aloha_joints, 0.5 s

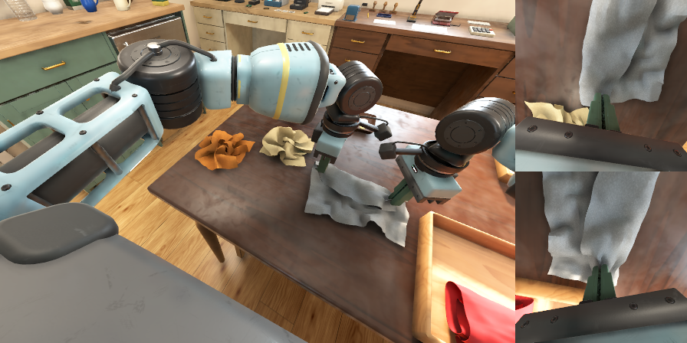R joints 129 32 -100 89 94 -82 -53, 574 -161 38, 1 1 -100, 94 35 1, 2. L joints 130 9 -99 71 97 -84 -35, 590 18 50, 0 0 -100, -99 10 0, 2. Torso joints 288. Base. Head 25 50. Camera 220 32 424, 58 27 -77, 42 -91 0
[2.260, 0.151, -1.726, 1.233, 1.699, -1.464, -0.605, 0.02, 2.254, 0.556, -1.737, 1.562, 1.640, -1.439, -0.932, 0.02, 0.288, 0.000, 0.000, 0.000, 0.436, 0.873]

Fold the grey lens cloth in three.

[2.250, 0.215, -1.775, 1.425, 1.673, -1.396, -0.479, 0.05, 2.249, 0.580, -1.769, 1.643, 1.622, -1.402, -0.875, 0.02, 0.288, 0.000, 0.000, 0.000, 0.435, 0.873]
